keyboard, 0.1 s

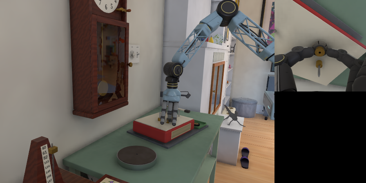R 199 372 1138, 0 100 0, -26 0 -97, 29, tips 0 -27 158, 30 125 157, 0 25 160, -30 124 157. Camera 1220, 0 19 98, 100 -2 0

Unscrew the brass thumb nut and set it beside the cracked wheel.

> e11 x1
